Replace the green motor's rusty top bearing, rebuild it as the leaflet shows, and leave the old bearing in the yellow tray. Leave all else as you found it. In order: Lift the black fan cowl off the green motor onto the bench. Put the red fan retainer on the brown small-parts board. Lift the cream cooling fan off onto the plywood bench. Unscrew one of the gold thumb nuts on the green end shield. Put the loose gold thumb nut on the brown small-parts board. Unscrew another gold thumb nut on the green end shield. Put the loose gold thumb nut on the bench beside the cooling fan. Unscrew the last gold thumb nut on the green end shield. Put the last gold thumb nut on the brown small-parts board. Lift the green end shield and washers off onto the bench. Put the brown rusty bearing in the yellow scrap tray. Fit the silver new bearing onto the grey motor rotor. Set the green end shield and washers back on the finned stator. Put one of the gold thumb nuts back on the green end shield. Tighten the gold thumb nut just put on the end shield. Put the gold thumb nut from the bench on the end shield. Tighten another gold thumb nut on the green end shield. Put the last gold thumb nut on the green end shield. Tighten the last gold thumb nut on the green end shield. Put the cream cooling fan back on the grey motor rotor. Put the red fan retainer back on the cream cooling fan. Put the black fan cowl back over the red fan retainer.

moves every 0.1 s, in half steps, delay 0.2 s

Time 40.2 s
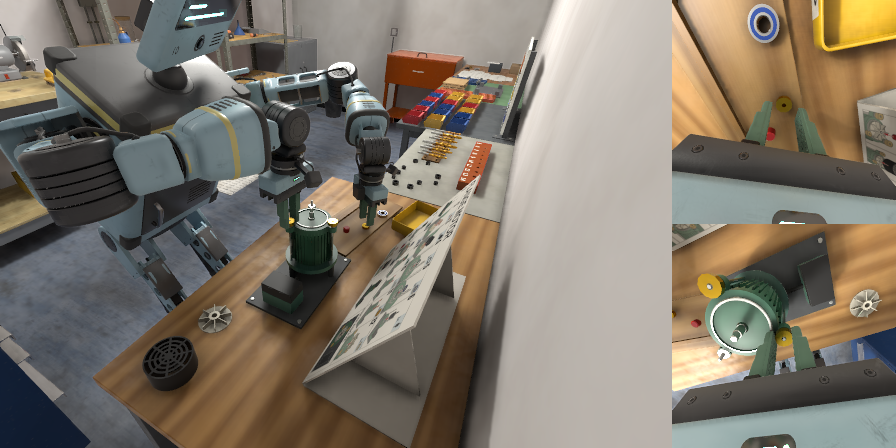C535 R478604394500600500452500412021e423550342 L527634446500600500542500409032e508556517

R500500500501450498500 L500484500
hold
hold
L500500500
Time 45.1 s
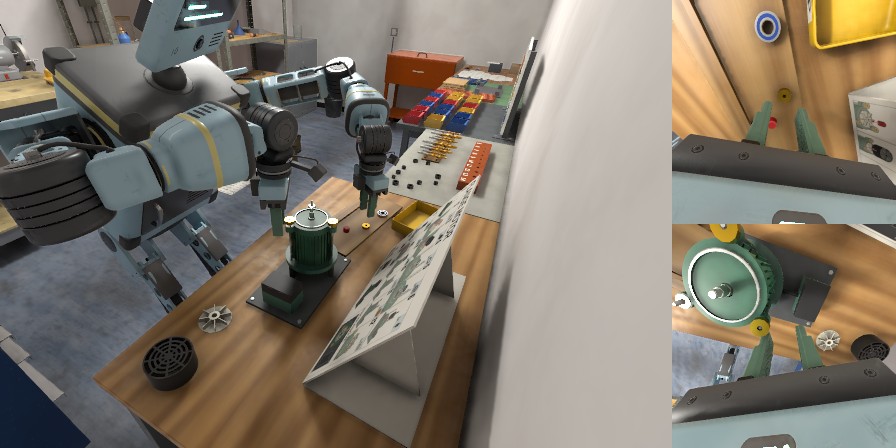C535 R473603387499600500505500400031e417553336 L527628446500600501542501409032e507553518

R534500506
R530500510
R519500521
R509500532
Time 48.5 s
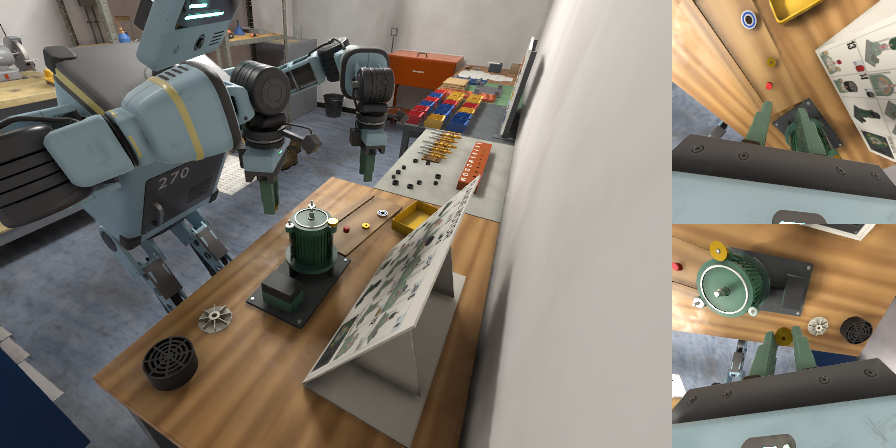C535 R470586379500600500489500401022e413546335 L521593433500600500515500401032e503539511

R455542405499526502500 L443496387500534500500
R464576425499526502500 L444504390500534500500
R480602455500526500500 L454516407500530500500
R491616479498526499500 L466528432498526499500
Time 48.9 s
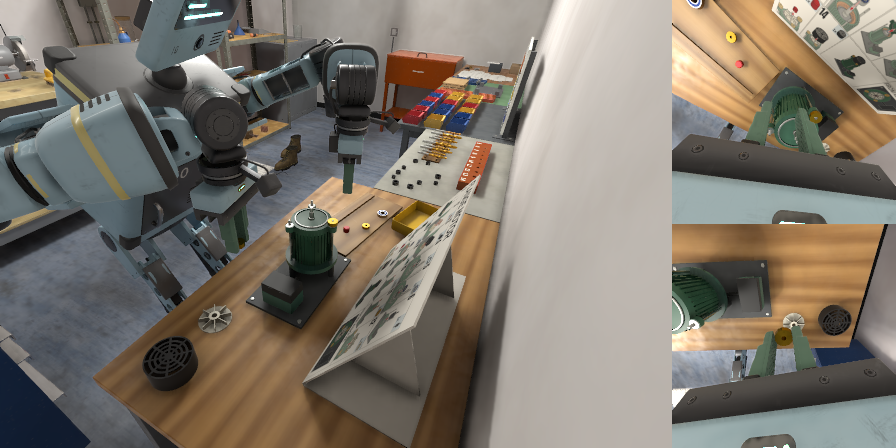C535 R459593357500600500470500405022e394550324 L508589409500600500489500401032e499537489

R499624493498526499500e494544489 L481538462498516499500
R501622498500526500500 L495542487
R502614501500522500500 L500528500
R502606501500516500500
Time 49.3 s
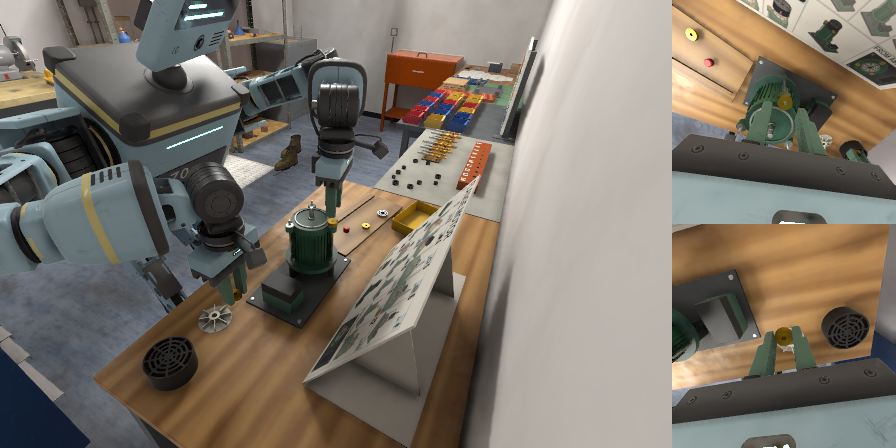C535 R457618352500600499452499412022e389561319 L502596397500600500473500404032e495542474

R500580500500510500500 L500500500
R500552500
R500526500
hold
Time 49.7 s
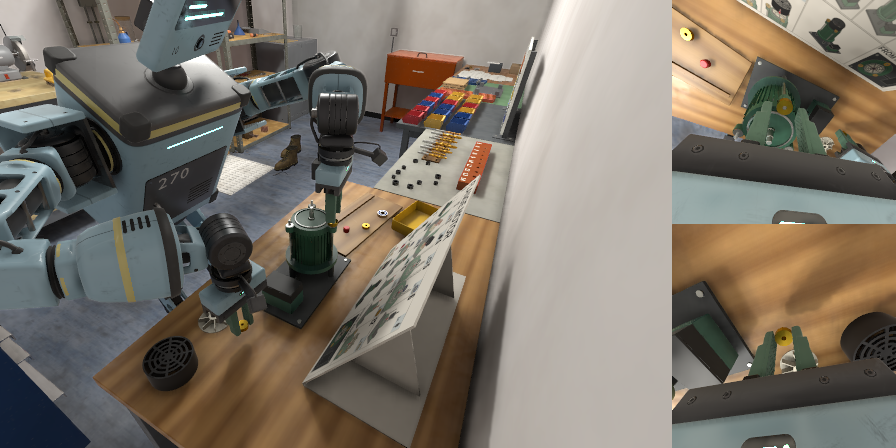C535 R457639352499600500443499418022e390571319 L502598397500600500473500404032e495543474

hold
R500498500
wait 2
R500506500 L500508500500496500500
R500514500 L501518498500492500500
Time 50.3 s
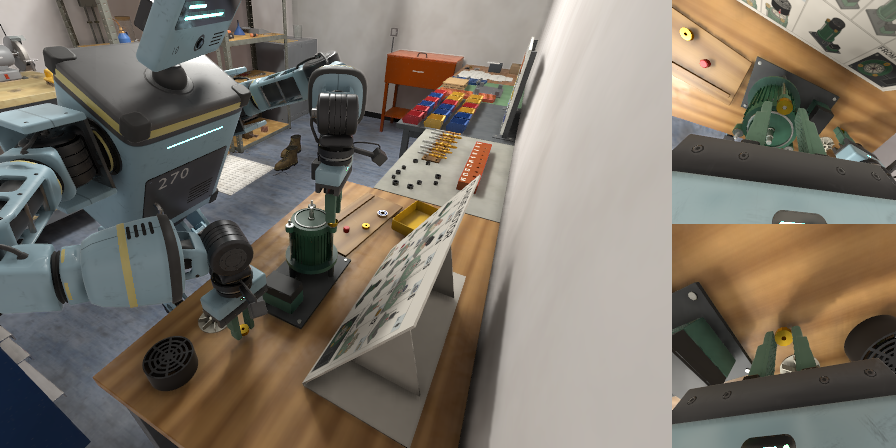C535 R457641352499600500443499418022e390572319 L502598397500600500473500404032e495543474

R500518500 L501522498e499500497
R500516500 L498520499500498500500e501504498
R500510500 L498510499e502504501
hold
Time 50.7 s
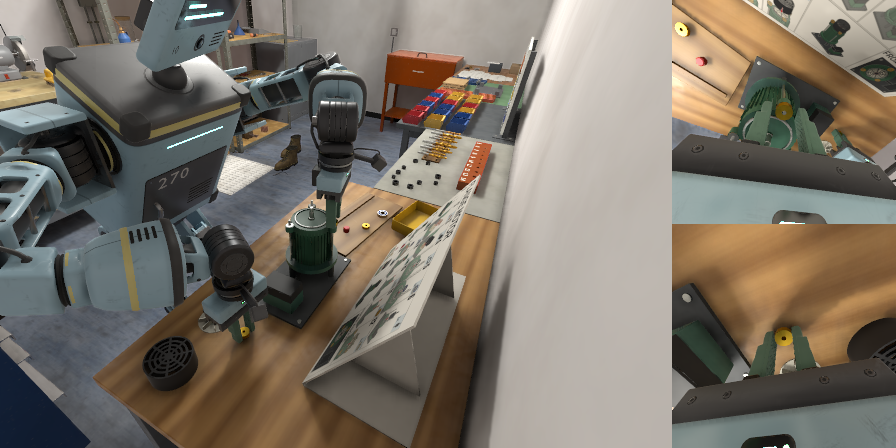C535 R457643352499600500443499418022e390573319 L502602396500600500477500403032e495544473

R500504500
hold
hold
hold
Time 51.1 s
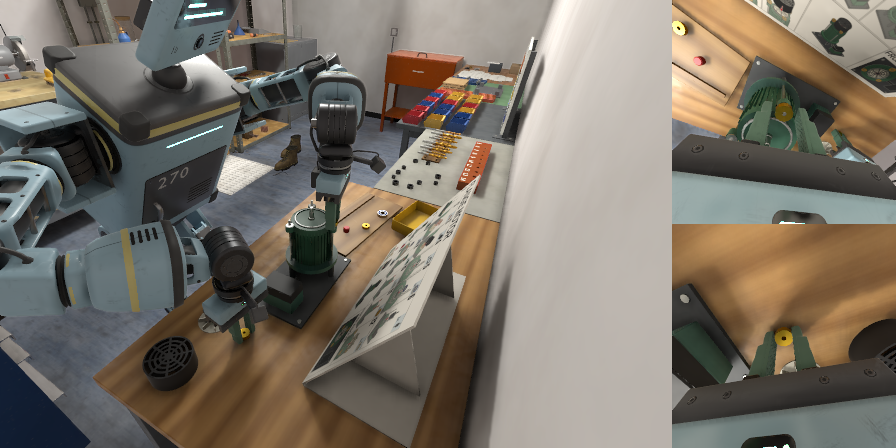C535 R457644352499600500443499418022e391573319 L502603396500600500477500403032e496544473

R500500500
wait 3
R500500500500500500510 L500500500500500500483
R500502500
hold
hold
R500496500 L500502500500482500500
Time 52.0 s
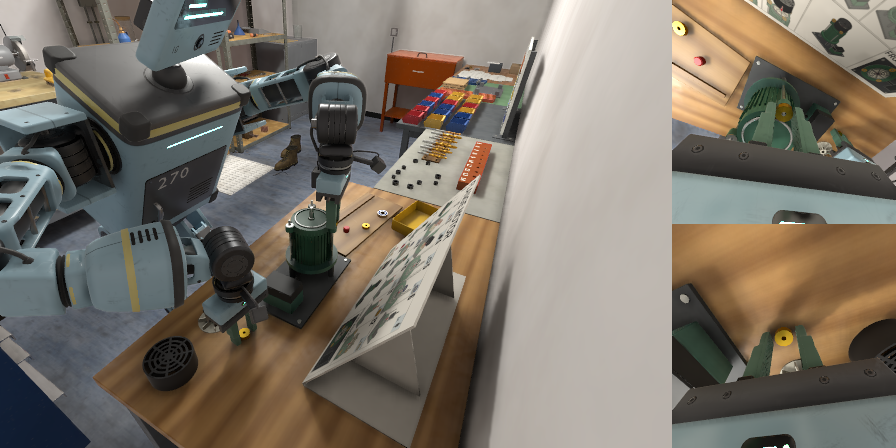C535 R457644352499600500443499418032e391573319 L502603396500600500477500403022e496544473

R500486500 L500502500500436500500
R500472500 L500502500501396503490
R500454500 L500502500501382503500
R500446500 L500502500501384503500
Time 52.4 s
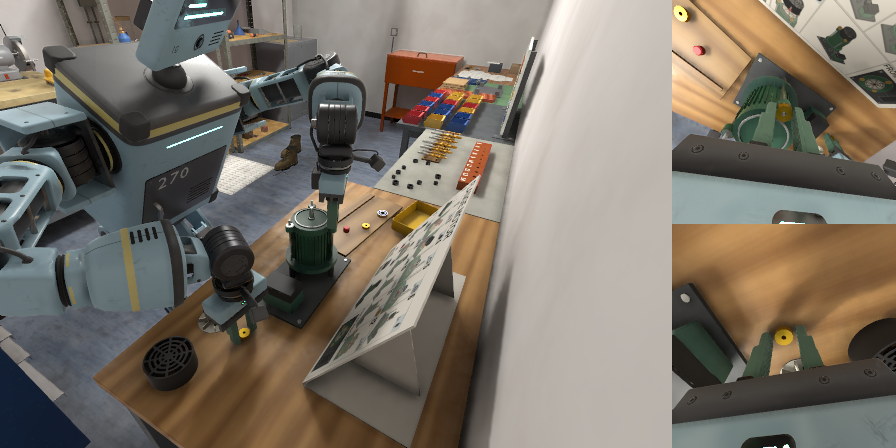C535 R457643352499600500443499418032e390573319 L502603396501600500498500400022e495543473

R500452500 L500502500502386501500
R500466500 L500502500502406501500e487480495
L500502500501450503500
R500498500 L500502500501486503500
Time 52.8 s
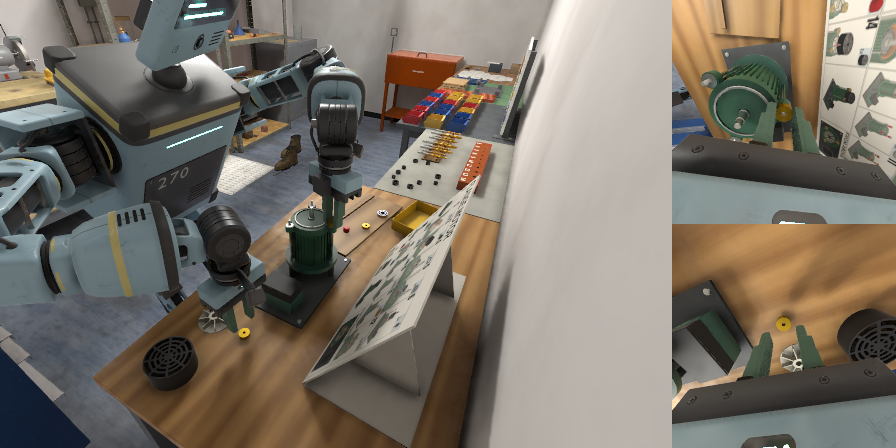C535 R457633352499600500443499418032e389569319 L502603396501600500575499434021e494540473

hold
hold
R500500500 L500502500502500501510
hold
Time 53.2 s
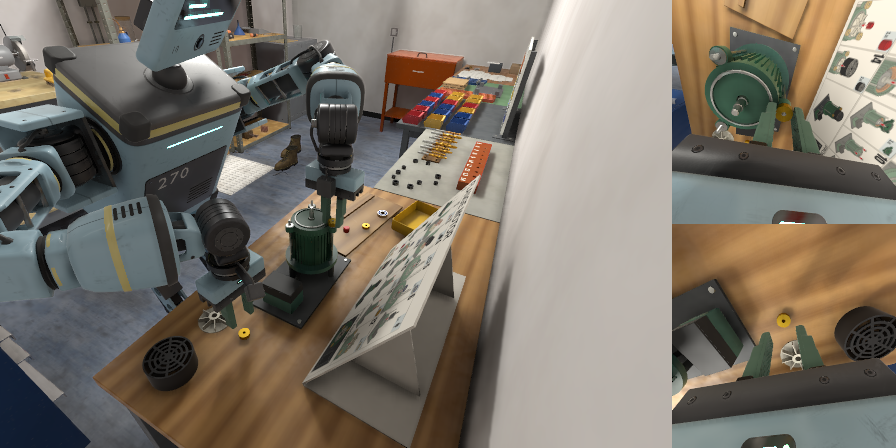C535 R457631352499600500443499418032e389568319 L502603396501600500588499453021e493538473

hold
hold
L498498495
L498498480
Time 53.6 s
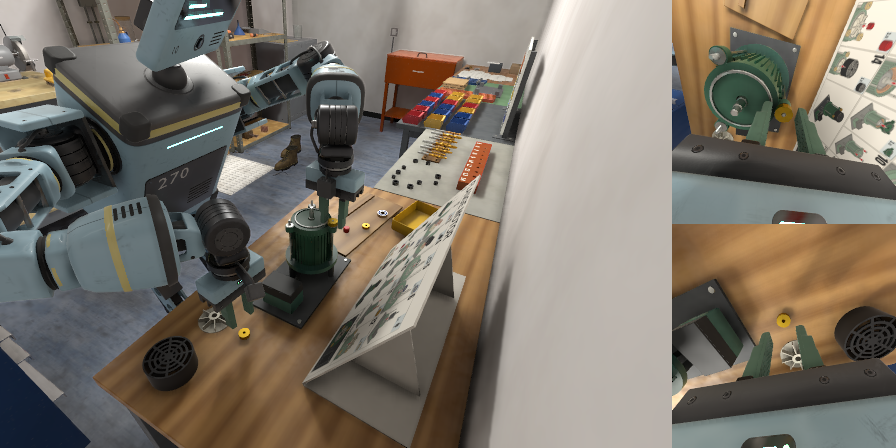C535 R457631352499600500443499418032e389568319 L502603396500600501588500453031e492538472

L502500468
L512500470
L525500476
L537500485
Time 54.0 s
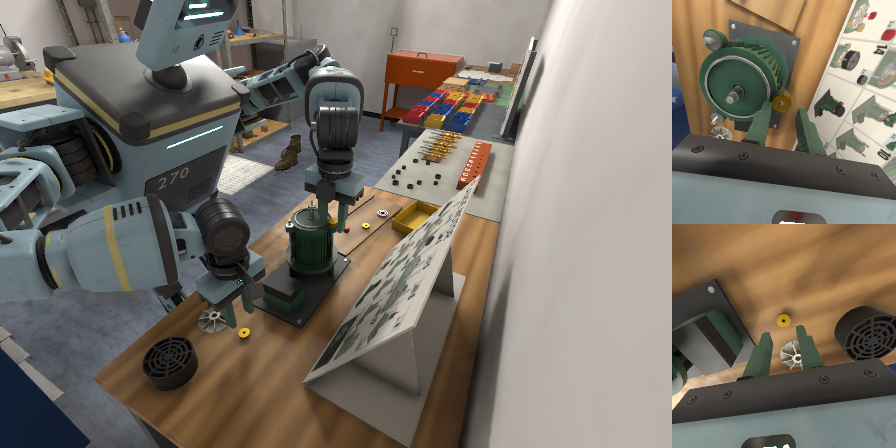C535 R457630353499600500443499418032e389568319 L502603392500600501588501453032e491540468

L537500500
L530500517
L527500533
L520502541
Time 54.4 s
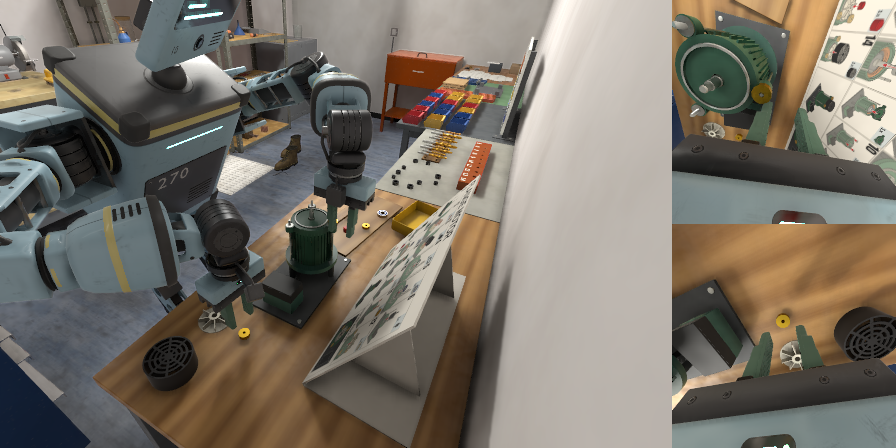C535 R457631352499600500443499418032e389568319 L507602389500600500588500453031e489543464

L508502538
L491502531
L477502525
L465500516
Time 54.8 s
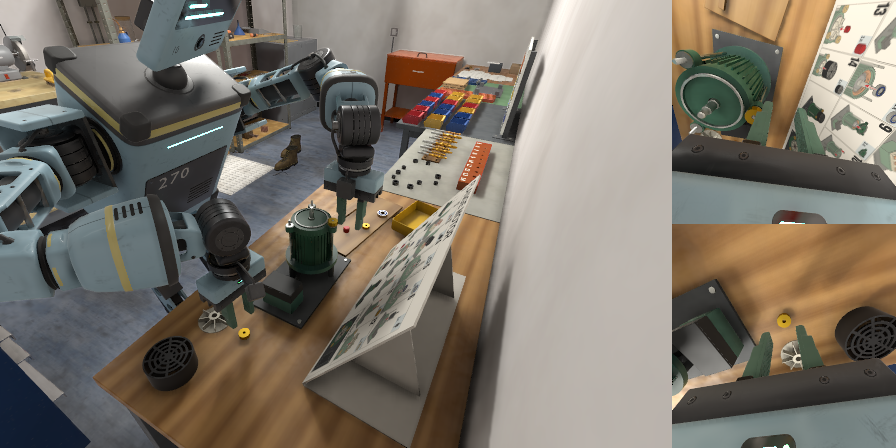C535 R457631353499600500443499418032e389568319 L512602396501600500589499453030e493542470

L462500502
L466500484
L473500467
L483500463
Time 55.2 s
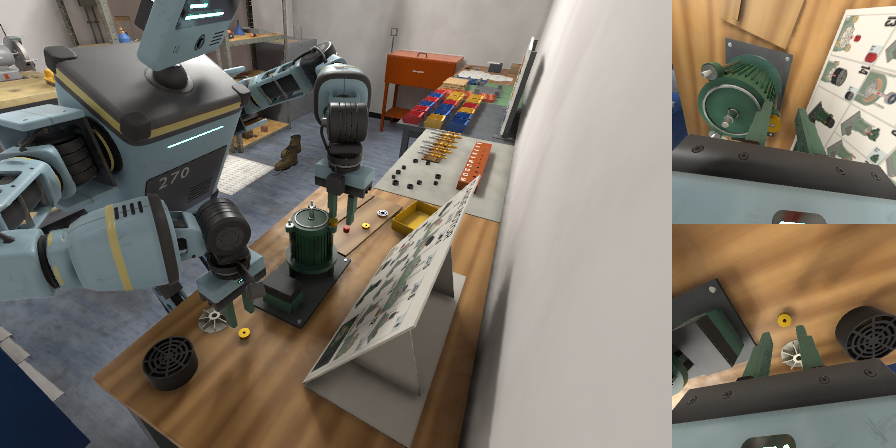C535 R457630353499600500443499418032e389568319 L506602399501600501588500453032e494539474

L492500466
L508500471
L525500476
L537500485
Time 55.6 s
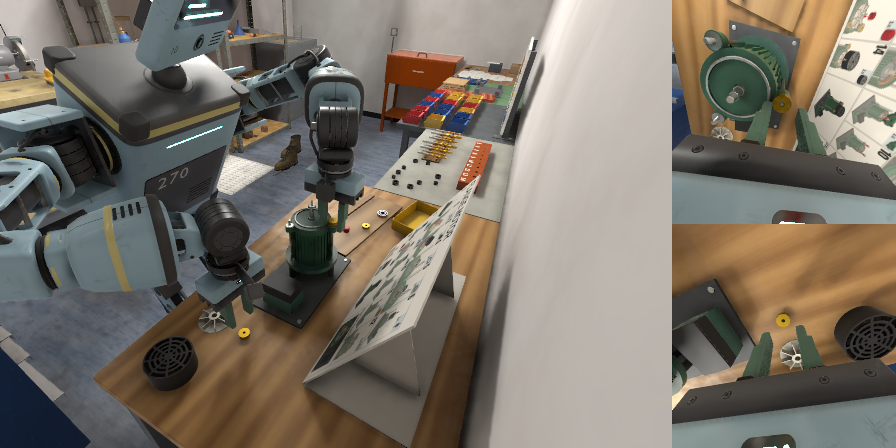C535 R457630353499600500443499418032e389568319 L502602392500600501588501453032e491540468

L537500500
L530500517
L528502531
L519502538
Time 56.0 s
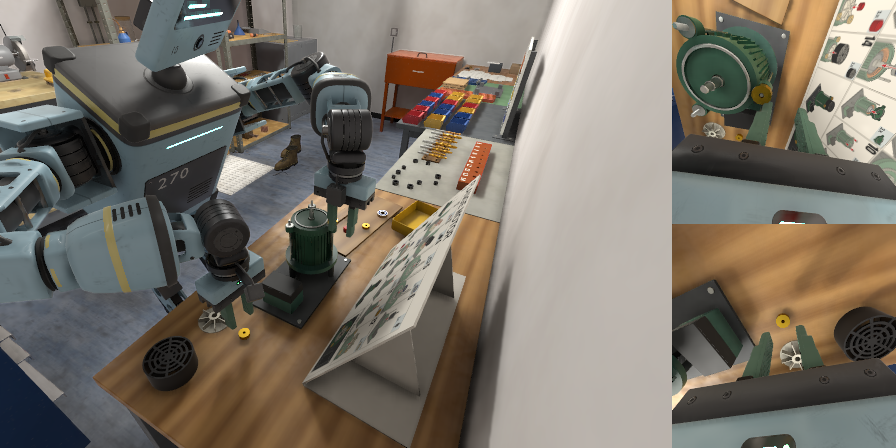C535 R457631352499600500443499418032e389568319 L507602389500600500588500453031e490543464

L506500537
L491500531
L477500525
L465500516
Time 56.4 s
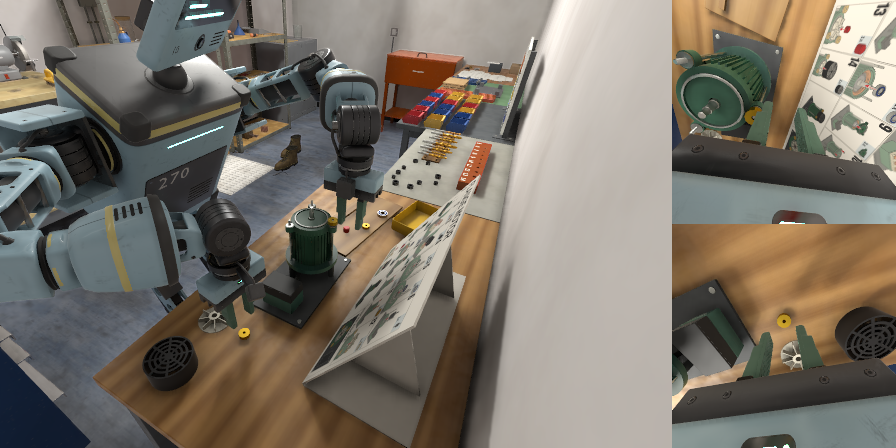C535 R457631352499600500443499418032e389568319 L511602396501600500588499453031e493542470

L464500503
L466500482
L473500467
L482500460
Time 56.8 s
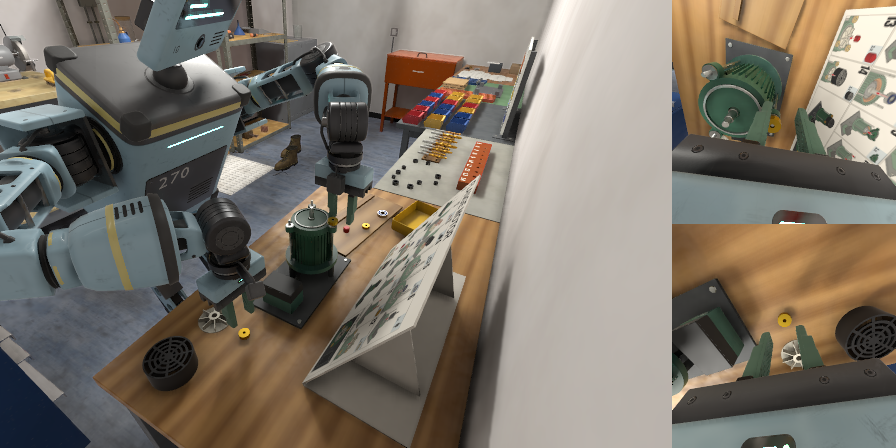C535 R457630353499600499443499418032e389568319 L506602399501600501588500453032e494539474

L492500466
L509500473
L524502479
L533502488
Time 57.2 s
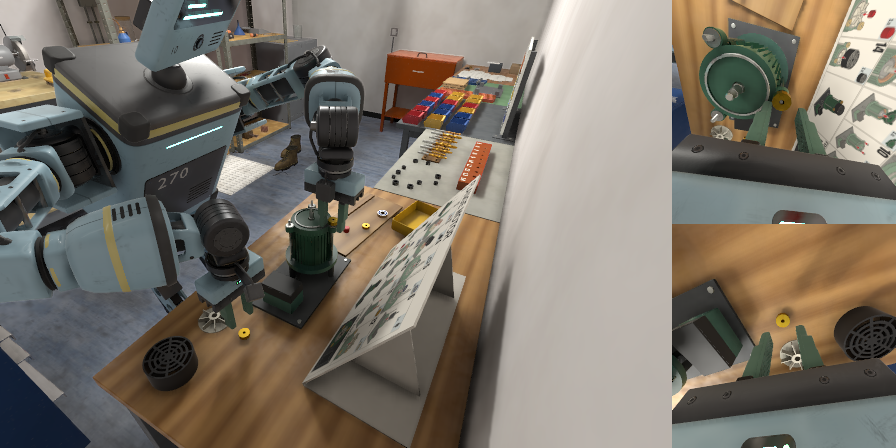C535 R457631352499600500443499418032e389568319 L502602391500600501588501453032e491540468

L534502501
L527500518
L524500531
L515500537
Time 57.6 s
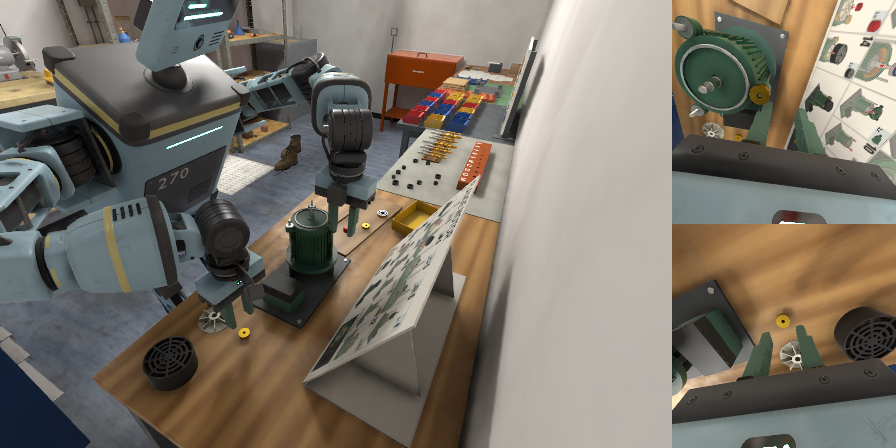C535 R457631352499600500443499418032e389568319 L508602389500600500588500453031e490544464

L506500533
L490500528
L476500522e506480528
L467500512e499480517
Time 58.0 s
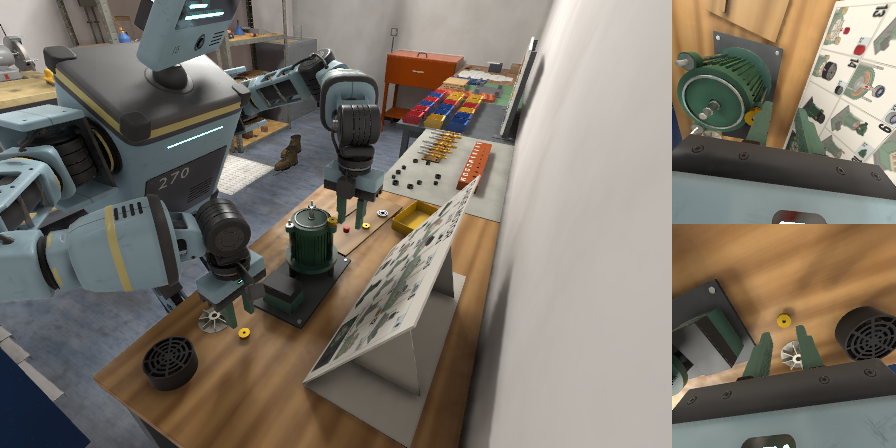C535 R457631353499600500443499418032e389568319 L511602396501600500588500453031e493542470

L465500501
L462500487
L470500479
L486500488
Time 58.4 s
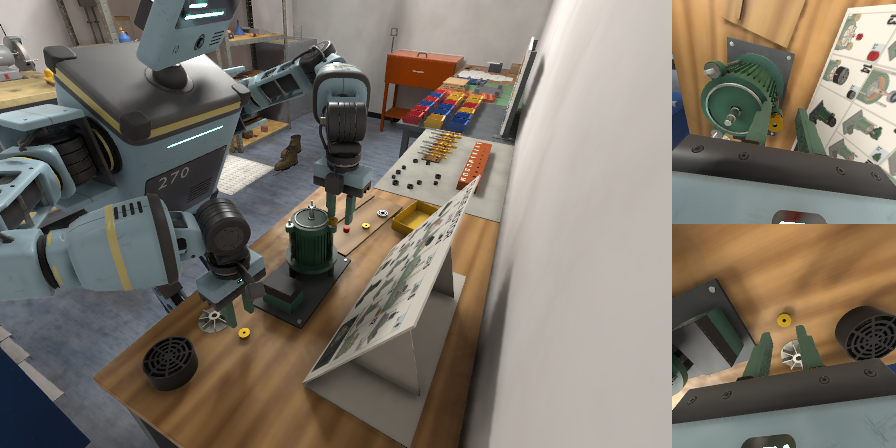C535 R457630353499600500443499418032e389568319 L505602399500600501588500453032e494538474

hold
hold
hold
L498500499500500500486
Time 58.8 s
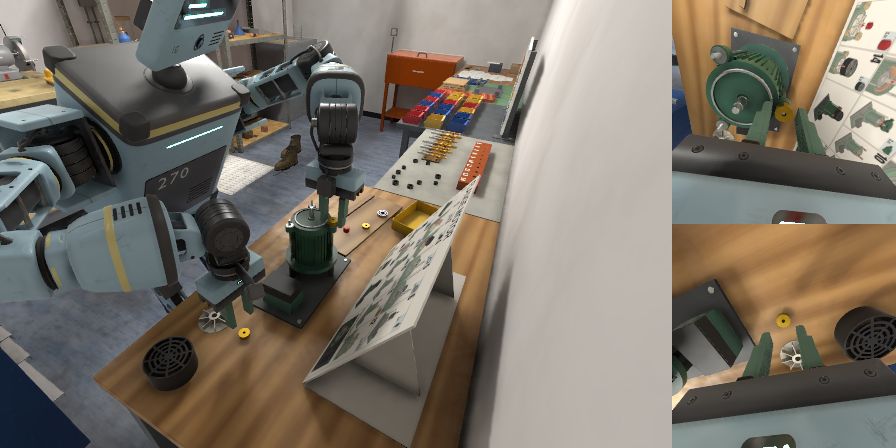C535 R457631352499600500443499418032e389568319 L502602396500600501588500453031e492538472

hold
hold
hold
L500498500500500500494
L500494500
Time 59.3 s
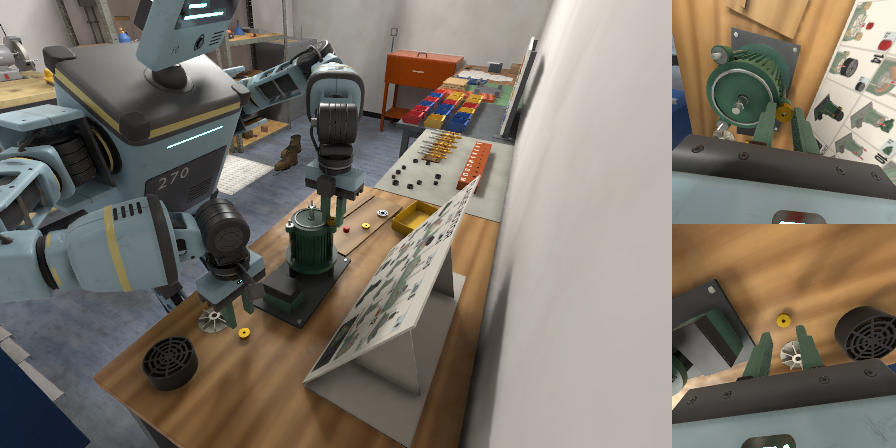C535 R457630352499600500443499418032e389568319 L502602396500600501588500453022e492538472

L500492500
hold
hold
hold
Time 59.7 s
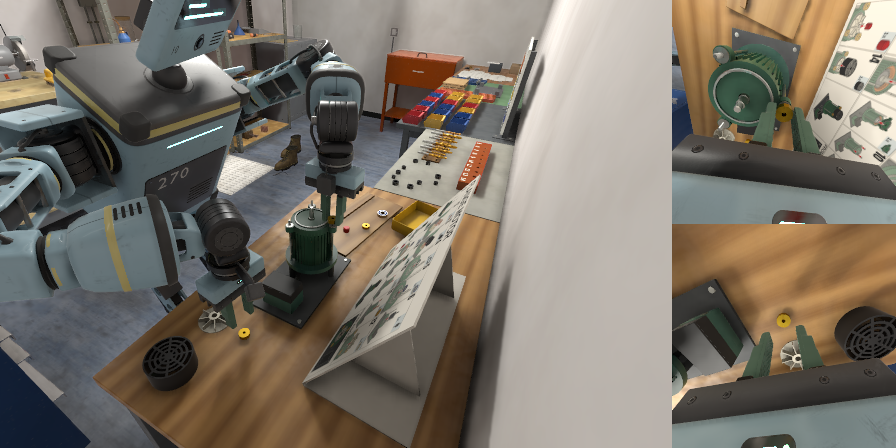C535 R457630352499600500443499418032e389568319 L502601396500600501588500453022e492538472

R500478500501500498540 L500482500
R500450500501498498540 L501462503
R501418503500490500540e499464502 L502438505500502500500
R503398508500480500540e508452506 L505428513500504500500
R513388521500466500540 L516444539500510500500
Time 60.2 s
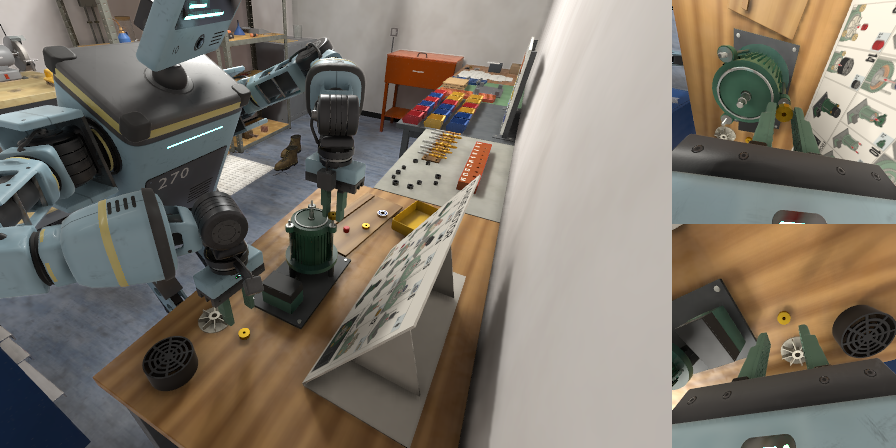C535 R457625352500600500443500418046e389566319 L502597396500600501588500453022e491536473

R523390538500454500531 L526468567498516499500
R536410558499450502500 L536492595499520502500
R548426576500448500500e574456541 L543496611500522500500
R558450591500448500500e581466549 L546502619500522500500
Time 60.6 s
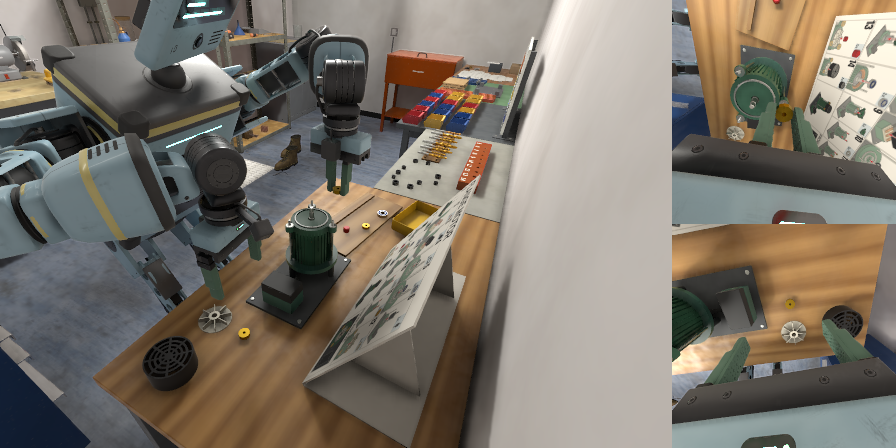C535 R460603357500600500464500407104e393556322 L505586405501600500585500447022e493531481

R562470597500450500500e588476558 L544502618500522500500
R564488600500450500500e590486565 L544510613502522501500
R565498598500450500500 L543522611503522499500
R564504596501450498500 L540544603500522500500
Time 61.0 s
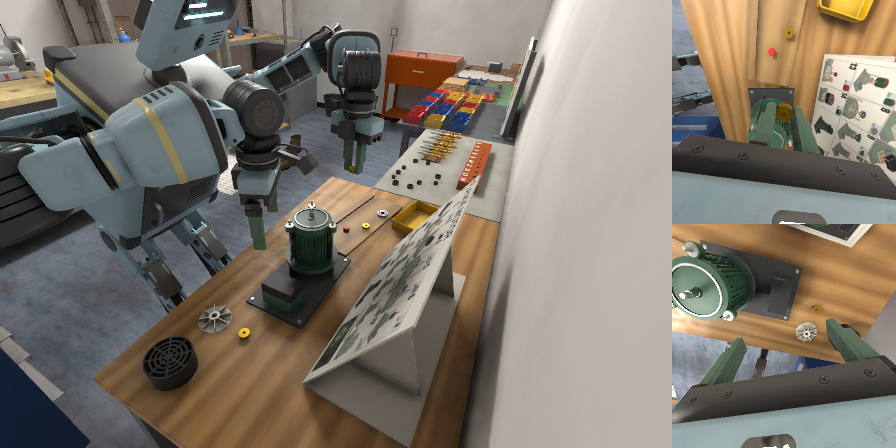C535 R472591375500600500503500400106e410549332 L514585430500600499574500433022e499531506

R558508591501452498500 L534564594500522500500
R543526568501458498500 L530586575500522500500e506544565
R527544539500466500500 L521602554500522500500e505542545
R511552515500480500500 L510616532503522499500
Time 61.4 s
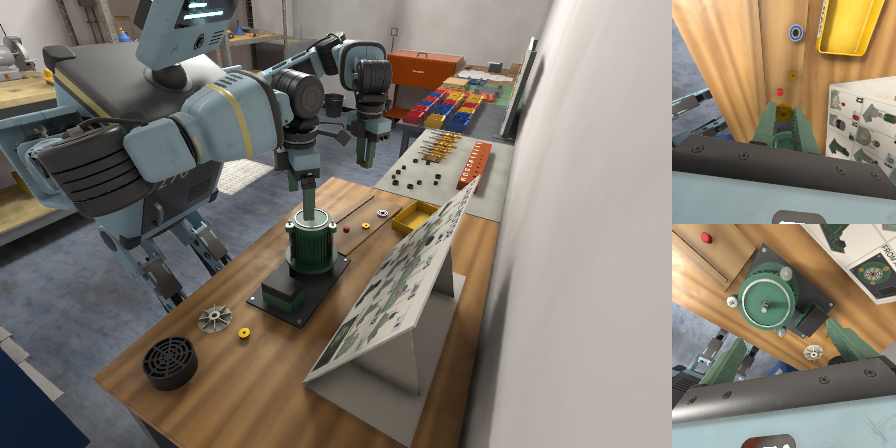C535 R486591396500600500540500408106e428549348 L523595452500600500562500421022e501539526

R503544503 L506618516501522498500
R501526498 L502616505500518500500
L499606502500514500500
L500580500500508500500
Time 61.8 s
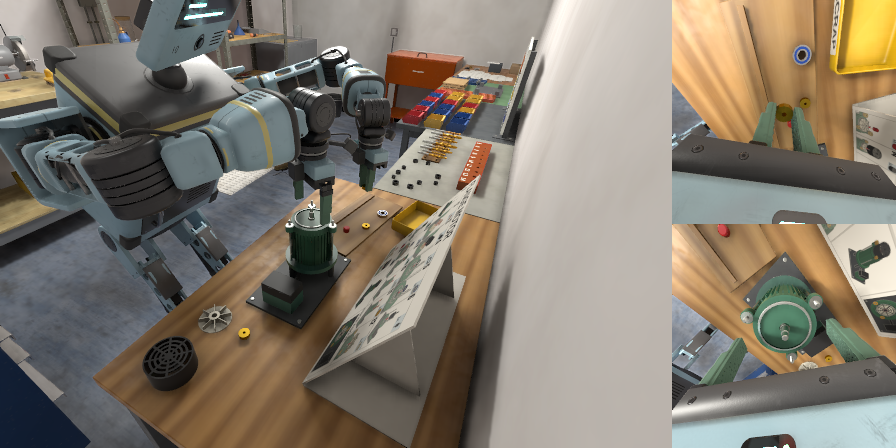C535 R489600402500600500554500416106e432554352 L526619461500600500547501412022e503549533

R498500499 L500554500498504499500
L500524500
L500508500
hold
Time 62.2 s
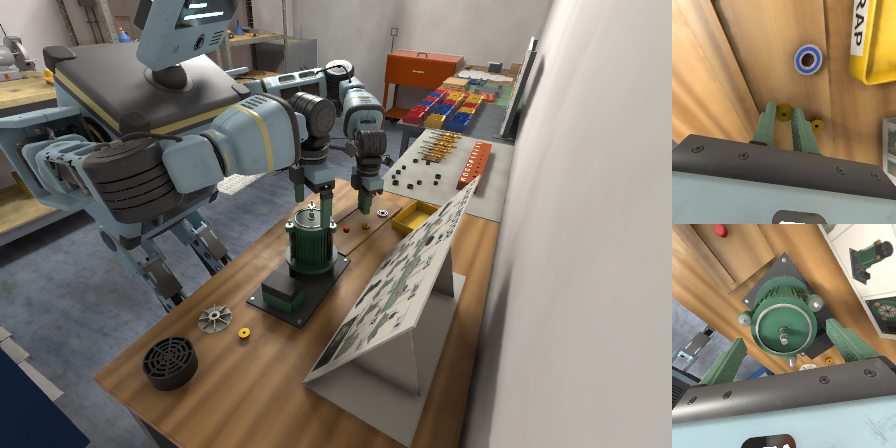C535 R490601402500600500554500416106e432555352 L526637461499600500541500409022e505557531

hold
R500514500502498501500 L498506499
R500528500 L498512499e501496492
R500532500e499510497 L500516500e502498490
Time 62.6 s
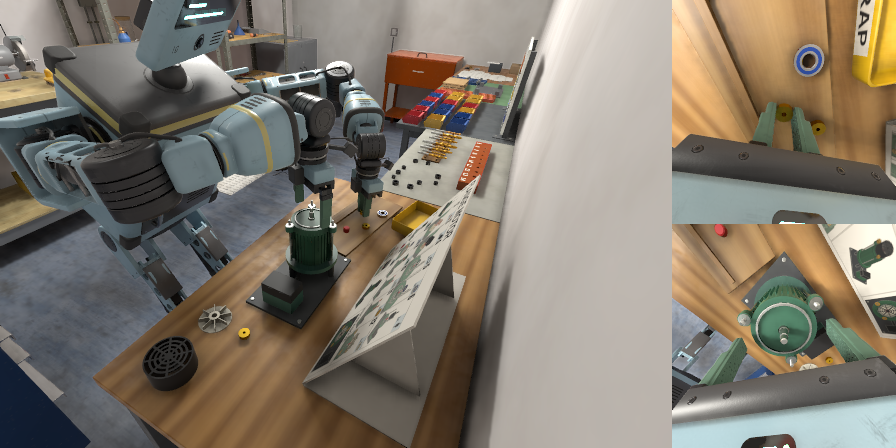C535 R490602402500600500554500416106e432555351 L526638461500600500541500409022e505558531

R500526500 L502514501e502504496
R500514500 L499510502e502510501
L499506502e500502500
Le500500500
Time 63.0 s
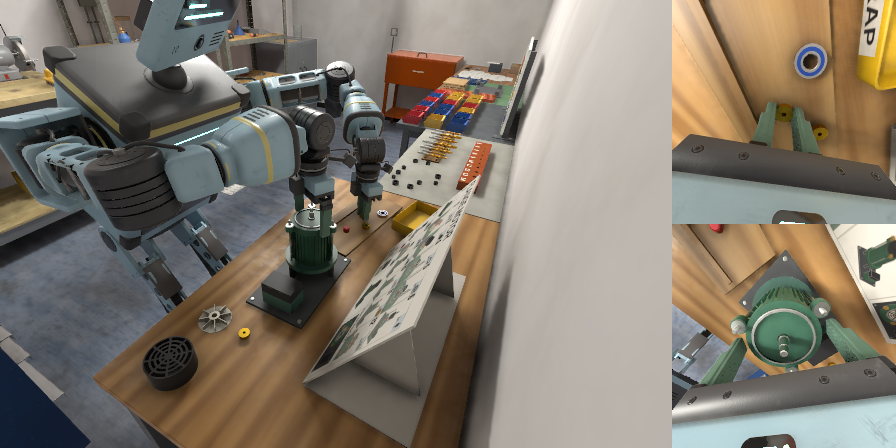C535 R489608402500600501555501416106e432557351 L526641461500600500541500409022e506558530

hold
hold
hold
L500500500
hold
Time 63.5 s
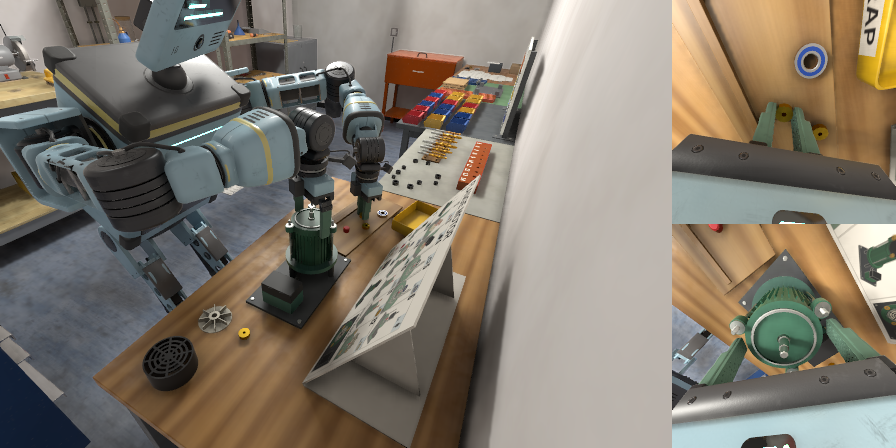C535 R489608402500600501555501416106e432558351 L526641461500600500541500409022e506558530

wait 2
L500502500500500500510
hold
L500504500
hold
L500494500
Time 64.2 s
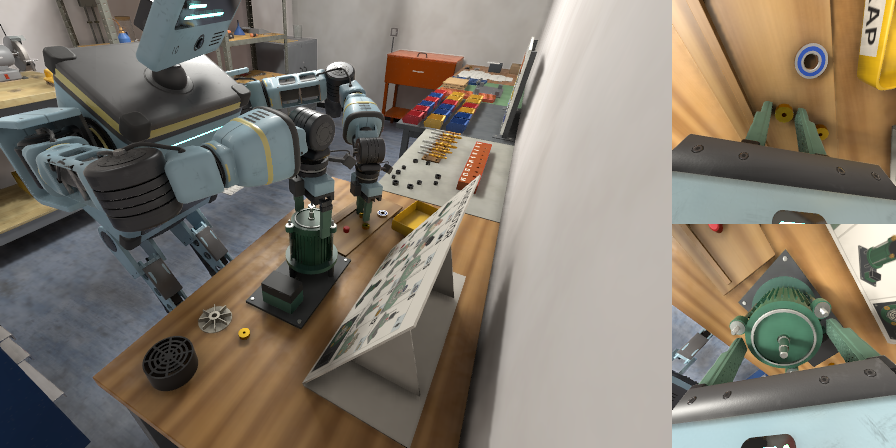C535 R489608402500600501555501416106e432558351 L526641461500600500541500409032e506558530

L500478500
L500462500
L500450500499502502500
L499444497492514503500
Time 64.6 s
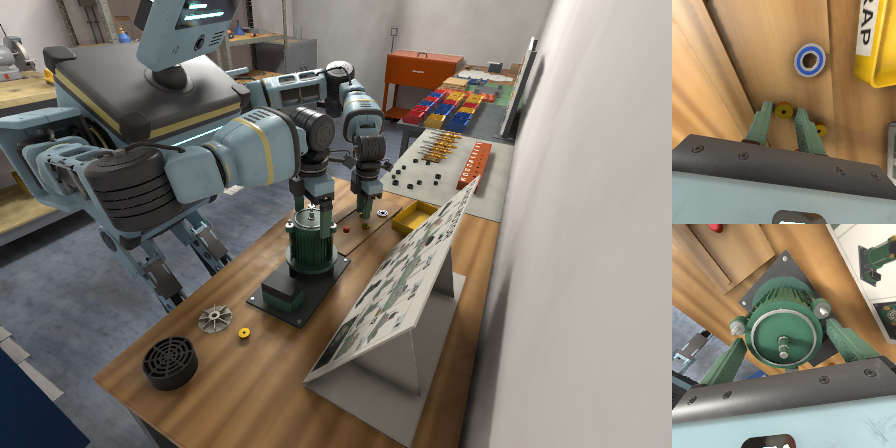C535 R489608402500600501555501416106e432558351 L526639461500600500541500409032e506558530

L496444494482536506500
L492448488471554507500
L488450482463564506500
L485450479457568504500e487516542
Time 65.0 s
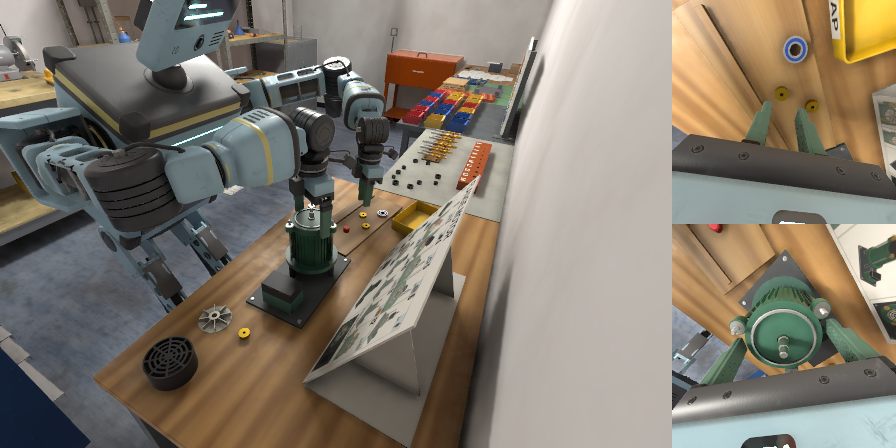C535 R489608401500600501555501416106e432558351 L526627460495599491524492403032e504555535

L484450476453570498500e487514538
L481454473451568493500
L476456469451564488500
L475456466448562485500
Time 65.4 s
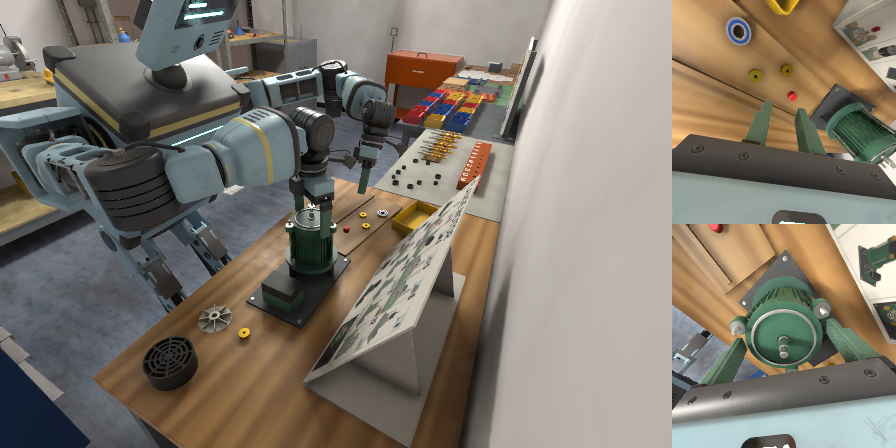C535 R489608402500600501555501416106e432558351 L522616455483592465475461411032e501558544

L473460465446560480500
L471462464443556476500
L470464464442552474500
L470466462439548468500
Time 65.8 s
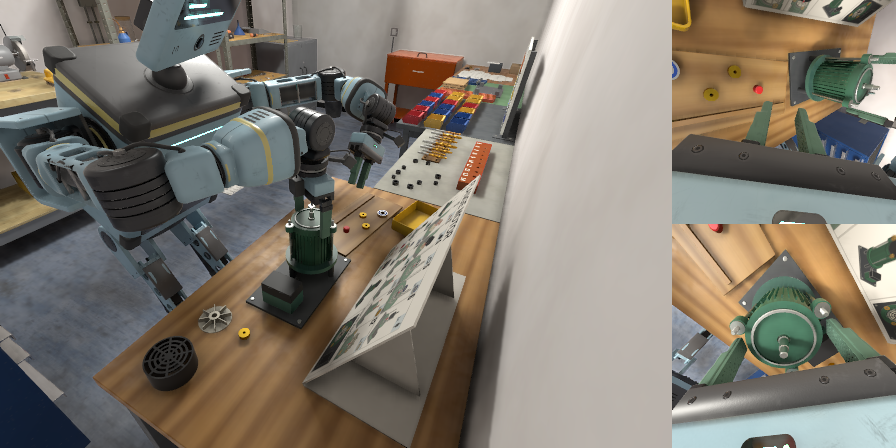C535 R489608402500600501555501416106e432558351 L516607447471576441435440453032e499564549

L471466460437544465500
L471468460435538462500
L471472460436534461500e497540501
L472474458437528459500e500540494
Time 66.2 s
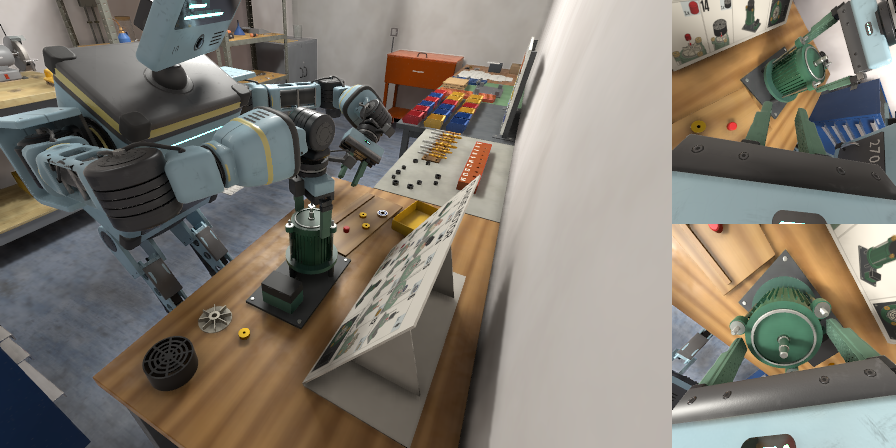C535 R489608402500600501555501416106e432558351 L510599439462552423414449508032e498572551

L471478455437522459500e503546488
L473486456445516464500e504550480
L474490453464510477500
L474494453483504489500
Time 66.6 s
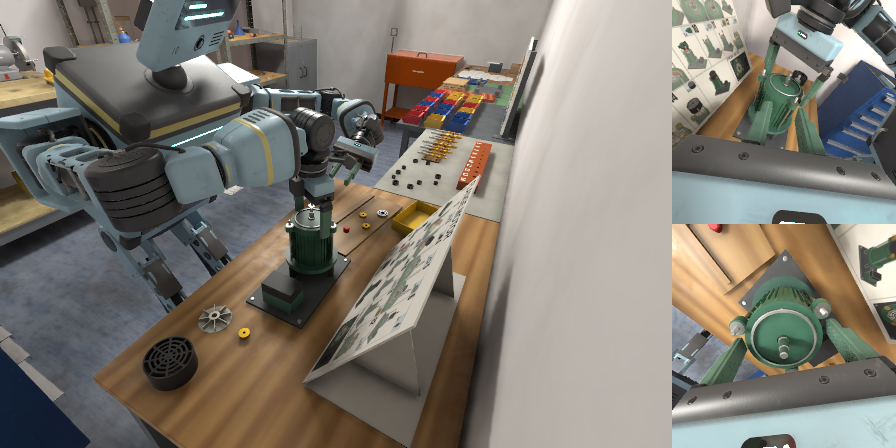C535 R489608402500600501555501416106e432558351 L503594429457525413409488541032e499581550

L477500456
L482502464
hold
hold
